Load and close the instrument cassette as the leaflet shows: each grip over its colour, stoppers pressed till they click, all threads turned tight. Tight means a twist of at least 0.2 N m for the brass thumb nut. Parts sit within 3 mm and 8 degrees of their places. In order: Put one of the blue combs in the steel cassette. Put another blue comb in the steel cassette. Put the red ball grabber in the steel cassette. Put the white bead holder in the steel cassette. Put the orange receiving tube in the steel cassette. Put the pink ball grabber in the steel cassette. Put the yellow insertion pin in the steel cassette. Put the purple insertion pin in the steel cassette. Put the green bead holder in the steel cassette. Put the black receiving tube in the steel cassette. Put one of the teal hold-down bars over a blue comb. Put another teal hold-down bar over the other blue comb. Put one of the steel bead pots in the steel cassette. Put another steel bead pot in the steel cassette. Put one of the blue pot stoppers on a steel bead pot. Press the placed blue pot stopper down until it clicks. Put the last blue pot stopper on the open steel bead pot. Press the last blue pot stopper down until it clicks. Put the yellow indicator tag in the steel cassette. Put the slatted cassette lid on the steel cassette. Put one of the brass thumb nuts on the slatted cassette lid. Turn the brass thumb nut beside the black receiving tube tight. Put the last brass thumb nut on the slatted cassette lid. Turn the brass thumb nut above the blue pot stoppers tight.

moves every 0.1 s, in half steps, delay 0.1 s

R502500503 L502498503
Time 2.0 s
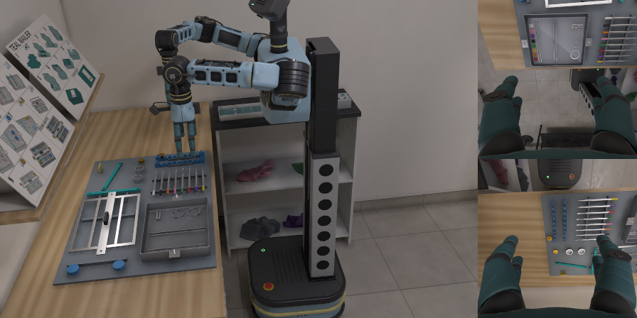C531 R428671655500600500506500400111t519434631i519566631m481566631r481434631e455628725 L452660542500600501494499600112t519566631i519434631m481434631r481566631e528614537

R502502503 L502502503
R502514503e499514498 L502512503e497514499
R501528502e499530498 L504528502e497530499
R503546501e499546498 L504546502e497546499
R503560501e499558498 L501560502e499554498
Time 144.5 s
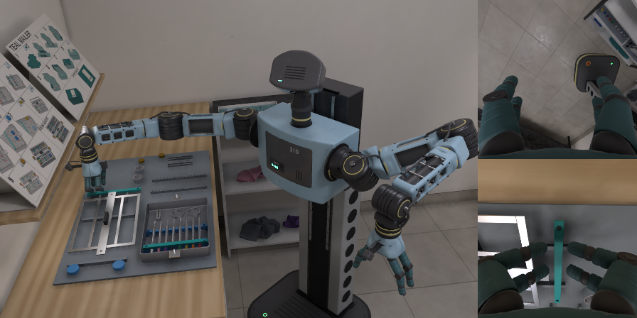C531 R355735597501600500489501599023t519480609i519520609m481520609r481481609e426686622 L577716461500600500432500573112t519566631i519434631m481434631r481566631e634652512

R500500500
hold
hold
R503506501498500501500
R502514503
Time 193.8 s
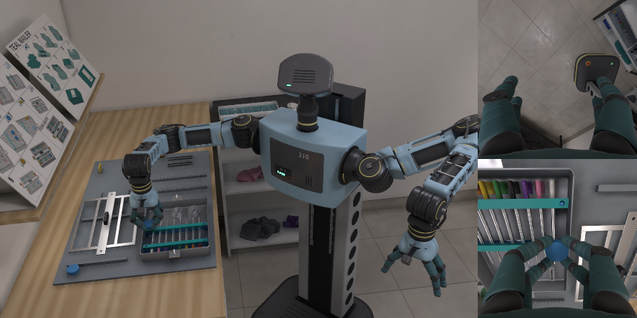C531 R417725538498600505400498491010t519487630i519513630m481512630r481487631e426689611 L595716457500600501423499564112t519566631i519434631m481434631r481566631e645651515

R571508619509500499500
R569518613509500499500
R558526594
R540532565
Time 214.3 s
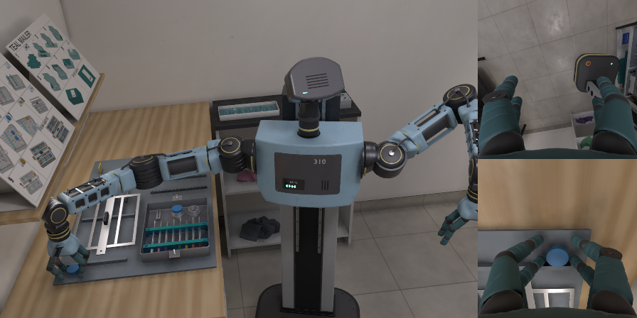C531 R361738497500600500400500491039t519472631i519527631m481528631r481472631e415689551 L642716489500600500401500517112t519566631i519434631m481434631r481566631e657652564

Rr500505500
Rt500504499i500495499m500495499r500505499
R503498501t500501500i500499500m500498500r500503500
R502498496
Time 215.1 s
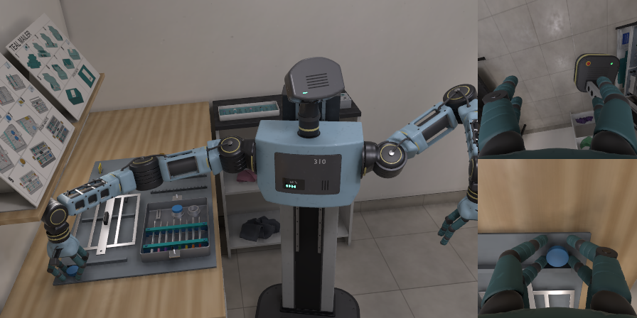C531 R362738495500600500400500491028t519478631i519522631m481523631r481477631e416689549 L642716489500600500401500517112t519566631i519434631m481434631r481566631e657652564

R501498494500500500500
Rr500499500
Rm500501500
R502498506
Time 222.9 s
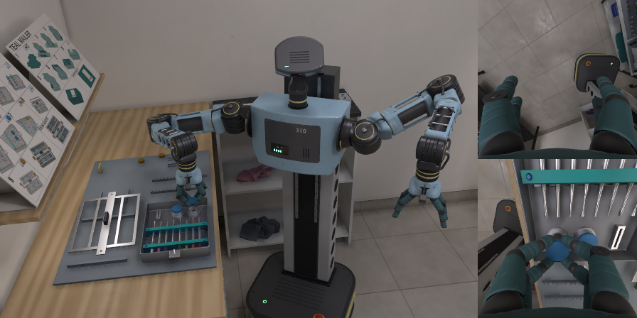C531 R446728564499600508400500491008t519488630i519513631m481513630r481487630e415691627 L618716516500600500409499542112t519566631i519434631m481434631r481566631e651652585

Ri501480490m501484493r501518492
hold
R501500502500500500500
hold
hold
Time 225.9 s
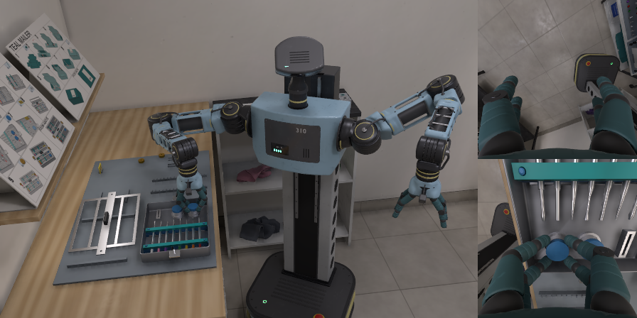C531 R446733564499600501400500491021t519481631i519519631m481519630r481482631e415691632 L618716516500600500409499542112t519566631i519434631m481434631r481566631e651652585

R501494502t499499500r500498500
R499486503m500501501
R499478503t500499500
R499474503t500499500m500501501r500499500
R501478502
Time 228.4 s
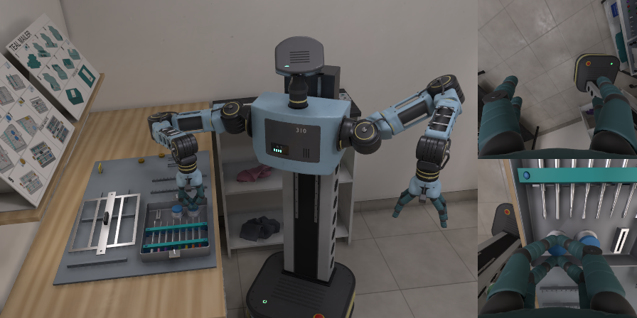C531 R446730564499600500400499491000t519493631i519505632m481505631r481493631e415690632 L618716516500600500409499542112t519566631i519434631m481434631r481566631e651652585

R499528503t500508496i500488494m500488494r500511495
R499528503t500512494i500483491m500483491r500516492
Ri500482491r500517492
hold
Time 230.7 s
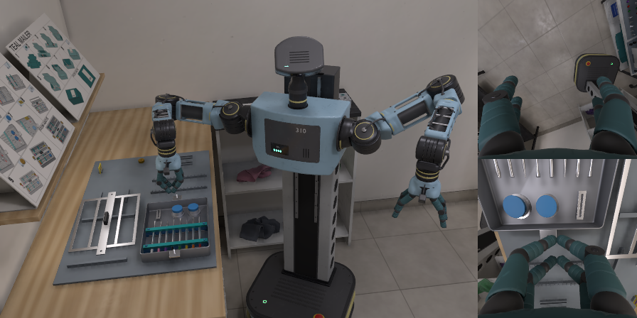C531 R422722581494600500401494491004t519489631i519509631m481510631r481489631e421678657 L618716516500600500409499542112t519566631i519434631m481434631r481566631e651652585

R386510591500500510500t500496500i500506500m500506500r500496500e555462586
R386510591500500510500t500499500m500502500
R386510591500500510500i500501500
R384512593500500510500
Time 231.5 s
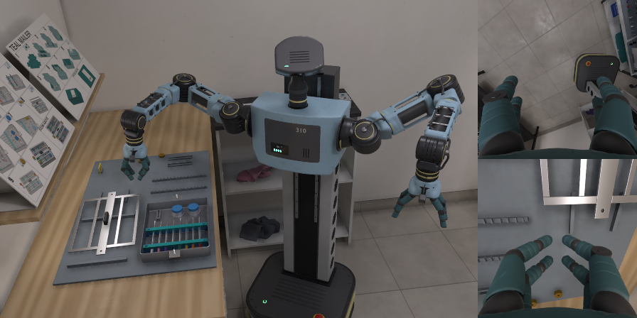C531 R385726610486599498401485491012t519486631i519514631m481514631r481486631e435670675 L618716516500600500409499542112t519566631i519434631m481434631r481566631e651652585

R385512590500500510500e505506507
R385512590500500510500
R386512589500500510500
R386512589501500512500
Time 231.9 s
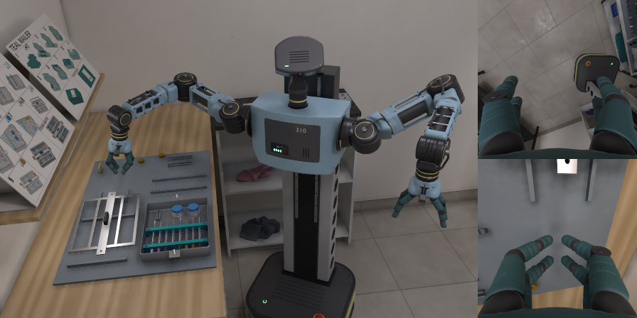C531 R366728625481598498402481491011t519486631i519514631m481514631r481486631e435671675 L618716516500600500409499542112t519566631i519434631m481434631r481566631e651651585

R390512586
R395512580500500510500
R414510565501500509500
R435508547
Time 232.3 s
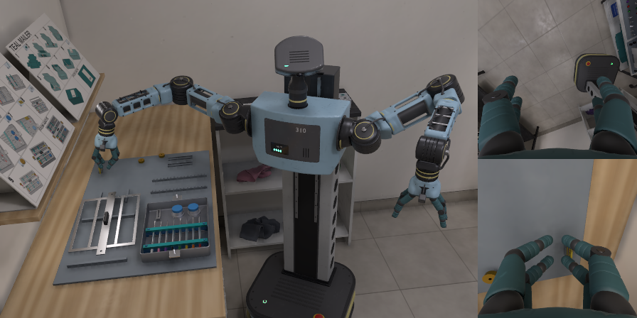C531 R351729637478597497403477491011t519486631i519514631m481514631r481486631e432672673 L618716516500600500409499542112t519566631i519434631m481434631r481566631e651651585

R462504529
hold
R494500502499500503500
hold
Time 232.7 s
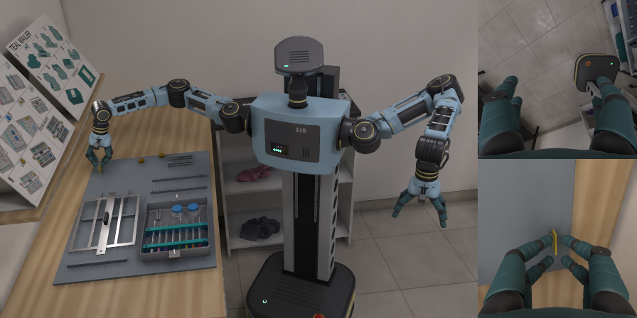C531 R345730642475597498404475491011t519486631i519514631m481514631r481486631e430674670 L618716516500600500409500542112t519566631i519434631m481434631r481566631e651651585

hold
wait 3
R503498498
hold
hold
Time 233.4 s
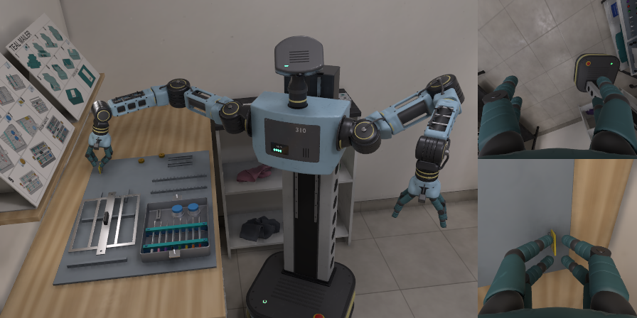C531 R344730641475597498404475491011t519486631i519514631m481514631r481486631e430674670 L618716516500600500409500542112t519566631i519434631m481434631r481566631e651651585

hold
R500500500501500494500
R500502500502500489500
R497504499502500479500
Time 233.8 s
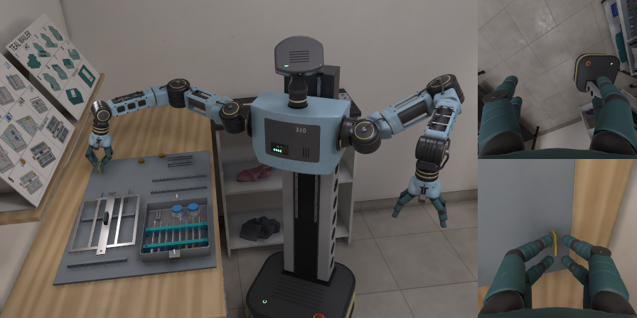C531 R345730641476597498403476491011t519486631i519514631m481514631r481486631e430674670 L618716517500600500409500542112t519566631i519434631m481434631r481566631e651651585

R496506498504500471500
R496510498503500466500
R498516497503500466500
R501522497502500474500
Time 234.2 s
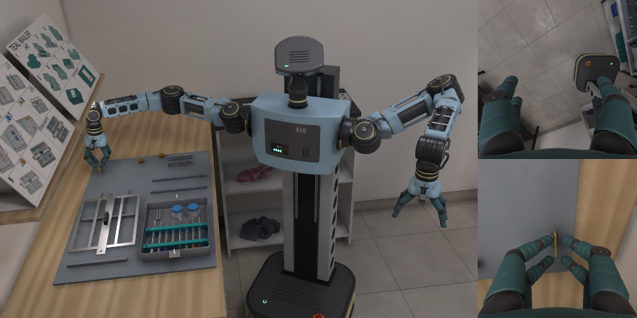C531 R344732641493600499401493491011t519486631i519514631m481514631r481486631e422679659 L618716516500600500409500542112t519566631i519434631m481434631r481566631e651651585

R503524498501500484500t500504500i500495500m500495500r500504500
R503518498
Rt500505500i500495500m500495500r500504500
Rt500505500i500495500m500495500r500504500
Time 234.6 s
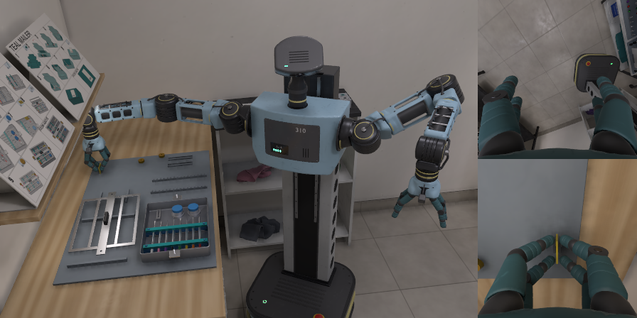C531 R344735641500600500400500490003t519490631i519510631m481509631r481490631e419681653 L618716516500600500409500542112t519566631i519434631m481434631r481566631e651651585

Rt500505500i500495500m500495500r500504500
Rt500499500i500499500r500505500
Rt500504498i500492496m500493497r500506497
Rt500512493i500481489m500482489r500518490
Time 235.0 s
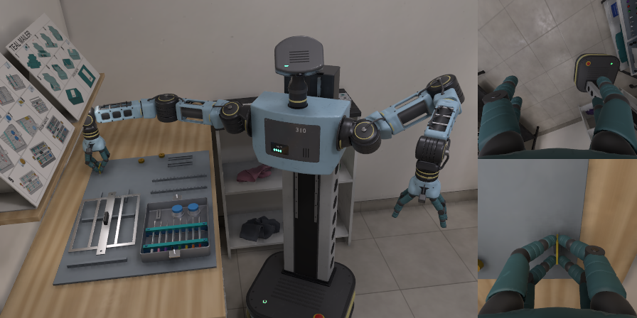C531 R344735641500600500400500490000t519491631i519508632m481507632r481492632e419681653 L618716516500600500409500542112t519566631i519434631m481434631r481566631e651651585

Rt500520489i500472482m500472481r500527482
Rt500520489i500471481m500471481r500529481
R503496501m500472481 L503500501
R503484501r500528482
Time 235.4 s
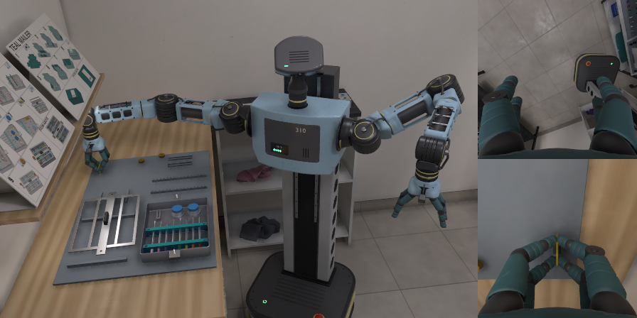C531 R344735641500600500400500490000t519493630i519506630m481506630r481493630e419681653 L618716516500600500409500542112t519566631i519434631m481434631r481566631e651651585

R501472502501500504500
R503466501499500523500
R507470500496500544500
R521474495494500555500
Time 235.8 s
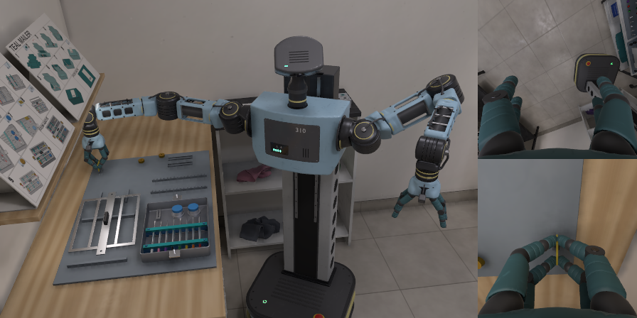C531 R343731641494600500401494490000t519494630i519506630m481506630r481493630e420680655 L618716516500600500409500542112t519566631i519434631m481434631r481566631e651651585

R536474485493500553500
R551470465494500541500e573462581
R568468436496500519500
R580468412499500503500
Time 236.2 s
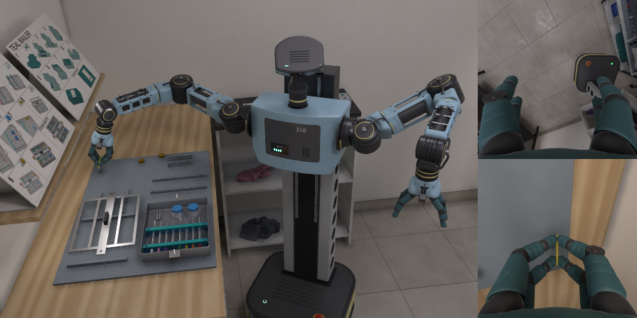C531 R349726636466594498406466491000t519494630i519506630m481506630r481493630e434670674 L618716517500600500409500542112t519566631i519434631m481434631r481566631e651651585

R591474396503500491500
R596478389504500485500
R598484388505500482500
R599486387505500482500
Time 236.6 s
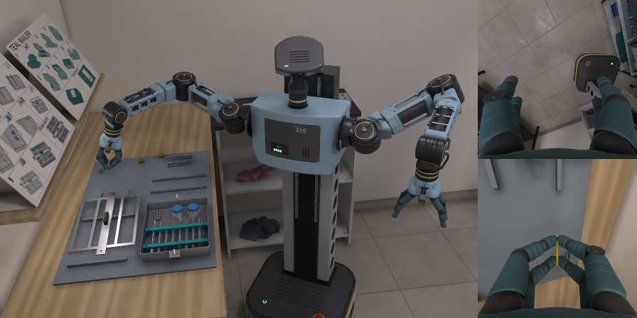C531 R364722620471596500405471490000t519494630i519506630m481506630r481493630e434669673 L618716516500600500409500542112t519566631i519434631m481434631r481566631e651651585

R599488387505500482500
R599488387506502484500
R599488387506502484500
R599486387506502484500
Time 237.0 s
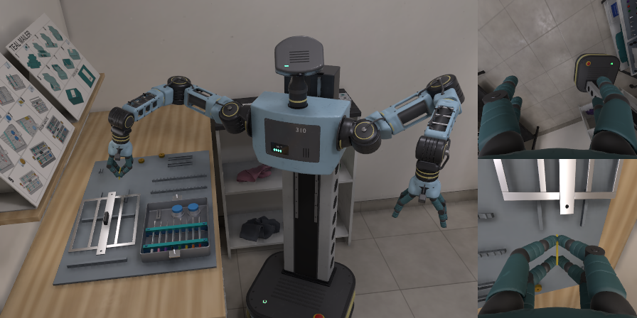C531 R377721604478598503403479490000t519494630i519506630m481506630r481493630e430670669 L618716516500600500409500542112t519566631i519434631m481434631r481566631e651651585

R599488387506500484500
R599488387506500484500
R598488388506500484500
R598490388504502485500
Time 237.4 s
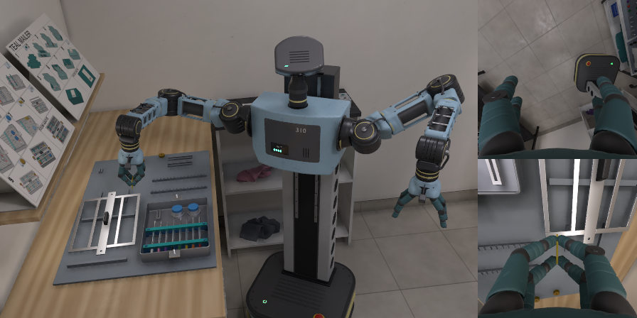C531 R395719584488599507401489490000t519494630i519506631m481506630r481493630e419680653 L618716516500600500409500542112t519566631i519434631m481434631r481566631e651651585

R599498390504502485500
R595514395504500485500e479550383
R586540406505500487500
R568558426503500491500
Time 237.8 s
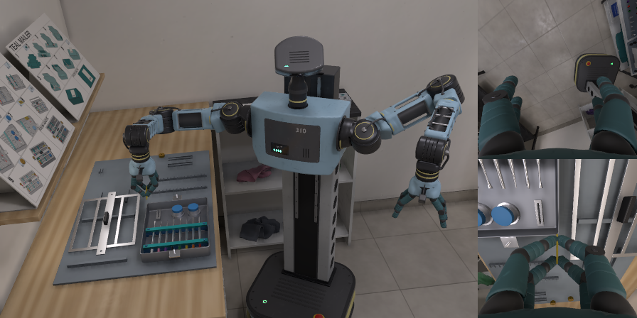C531 R408719568495599509401496491000t519494630i519506631m481506630r481493630e415688638 L618716516500600500409500542112t519566631i519434631m481434631r481566631e651651585

R545564452
R523552477499500496500
R510532493
hold
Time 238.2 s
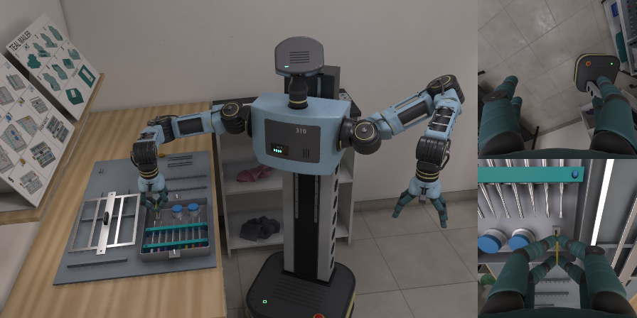C531 R416729560499599511400500491000t519494630i519506631m481506630r481493630e415693629 L618716516500600500409500542112t519566631i519434631m481434631r481566631e651652585

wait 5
R499500503t500518490r500528481
hold
hold
R501498504
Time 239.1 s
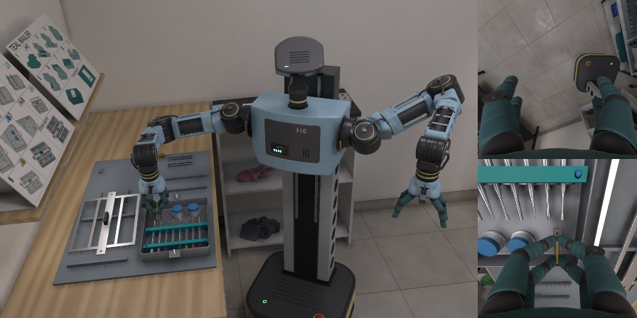C531 R416730560499599511400500491000t519494630i519506630m481506630r481493630e415693629 L618716516500600500409500542112t519566631i519434631m481434631r481566631e651652585

R501498504500498500500
R501500504
R499504503
R499506503
R499506503
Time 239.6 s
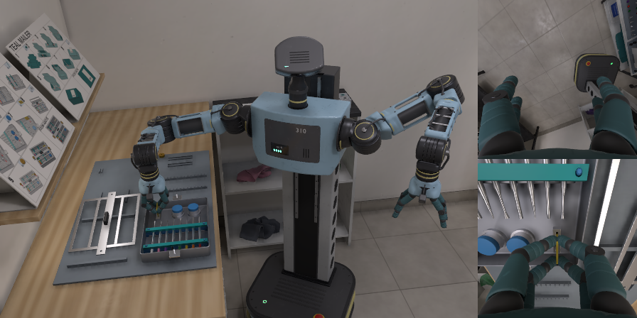C531 R416730561499599511401500490000t519494630i519506630m481506630r481493630e415693629 L618716516500600500409499542112t519566631i519434631m481434631r481566631e651652585

R501504502
hold
hold
hold
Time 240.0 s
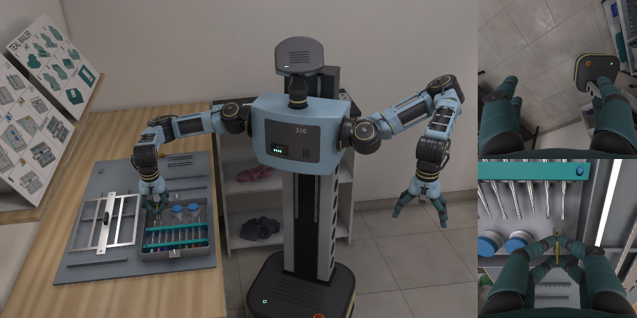C531 R416731561499599511401500490000t519494630i519506630m481506630r481493630e415693630 L618716516500600500409500542112t519566631i519434631m481434631r481566631e651652585

R500500500
R502502499
hold
R500504500497500499500
R499508503490500500500
R500510507484500499500
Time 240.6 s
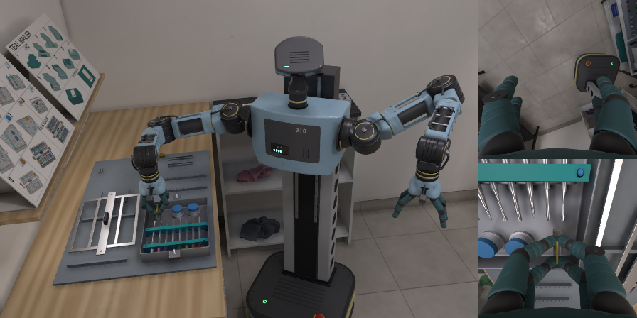C531 R416732560499599510401500490000t519494630i519506630m481506630r481493630e415693630 L618716516500600500409499542112t519566631i519434631m481434631r481566631e651652585

R498510508483500500500
R500506507484500499500
R499504506
hold
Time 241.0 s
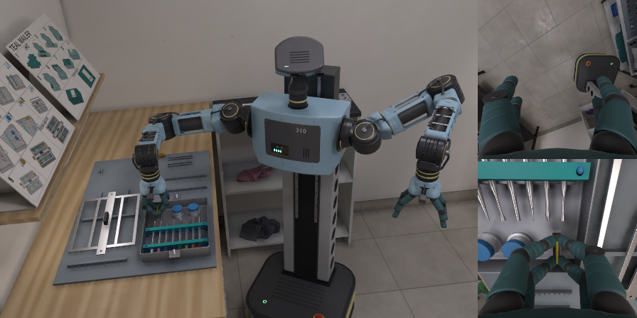C531 R416733561499600502401500490000t519494630i519506630m481506630r481493630e415692635 L618716516500600500409499542112t519566631i519434631m481434631r481566631e651652585

hold
hold
hold
Rt500509496i500485492m500484492r500515492
Rt500501500i500501500m500500499r500501500
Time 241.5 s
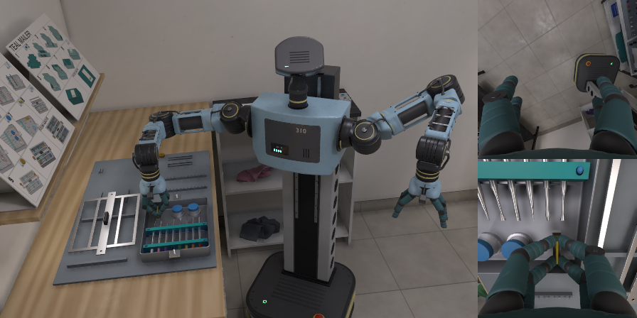C531 R416733561500600500401500490000t519493630i519506630m481506630r481493630e416691636 L618716516500600500409499542112t519566631i519434631m481434631r481566631e651652585

Rt500498500i500502500m500502500r500498500
R501500502t500496500i500504500m500504500r500496500
hold
hold
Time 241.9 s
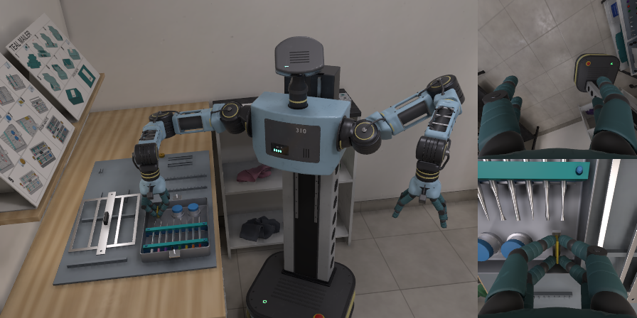C531 R415733561500600500401500490003t519490630i519510631m481509631r481490631e416691636 L618716516500600500409499542112t519566631i519434631m481434631r481566631e651652585

Rt500498500i500503500m500503500r500498500
Rm500503500
R501490502t500498500
R499476503r500499500
R490454500
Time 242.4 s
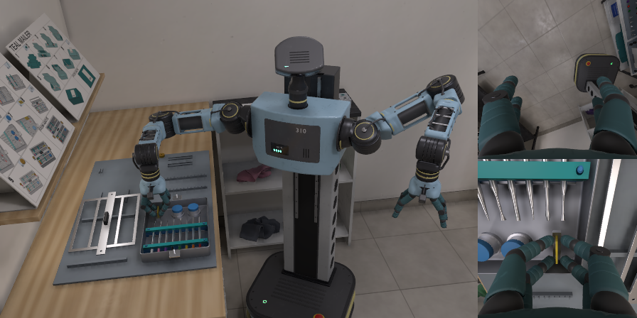C531 R416733561500600500401500490009t519487630i519513631m481513631r481488631e415691636 L618716516500600500409500542112t519566631i519434631m481434631r481566631e651652585

R472428498
R439426493503500501500
R404446489504500502500
R377478483507500503500t500496500i500505500m500505500r500495500
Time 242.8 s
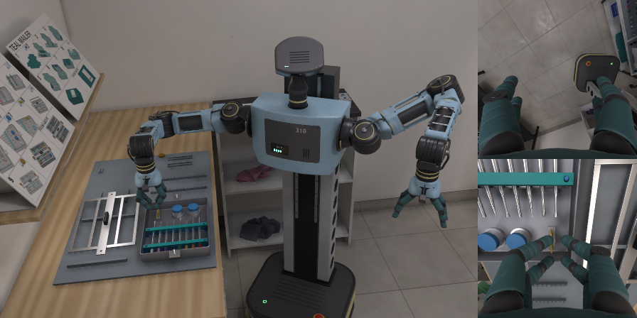C531 R410723560500600501401500490010t519487630i519513631m481513631r481487631e415690632 L618716516500600500409499542112t519566631i519434631m481434631r481566631e651652585

R361506482507500503500
R355524481508500504500i500504500m500504500
R357534483
R376534486505498507500
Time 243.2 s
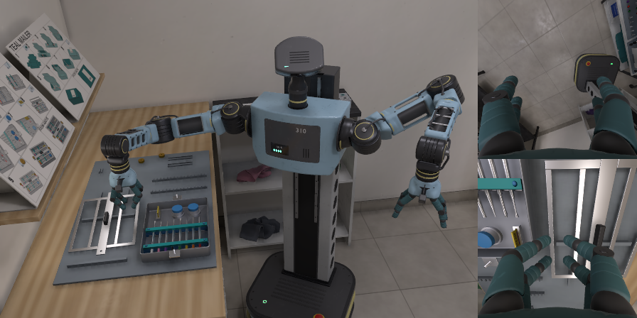C531 R388723557500600504401500490018t519483630i519517631m481517631r481483631e415691621 L618716516500600500409500542112t519566631i519434631m481434631r481566631e651652585

R405532490505498507500
R441524495
R469514497
hold
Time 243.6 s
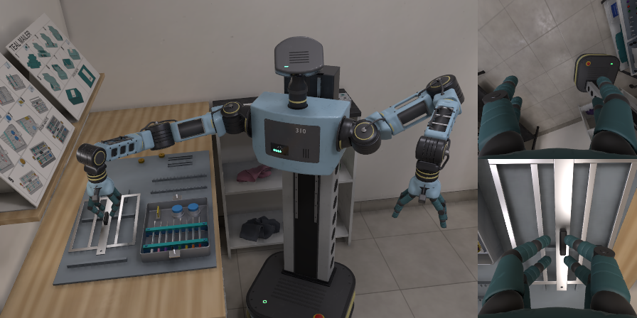C531 R373728555499600507401499489018t519483630i519518631m481518631r481482631e417691613 L618716516500600500409500542112t519566631i519434631m481434631r481566631e651652585

hold
hold
R499500503
R499502503500500500500
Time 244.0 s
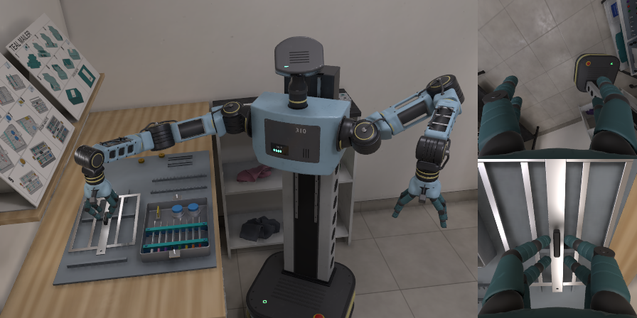C531 R372728555497600507401498489018t519483630i519518631m481518631r481482631e417691613 L618716516500600500409500542112t519566631i519434631m481434631r481566631e651652585

R502510503
R502520503501500497500
R502528503
R499528503
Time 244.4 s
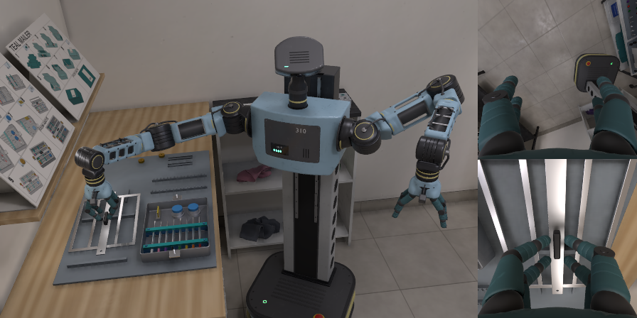C531 R372731555498600507401499489018t519483630i519518631m481518631r481482631e417692613 L618716516500600500409500542112t519566631i519434631m481434631r481566631e651652585

R499522503
hold
hold
Rt500503500i500495500m500495500r500504500
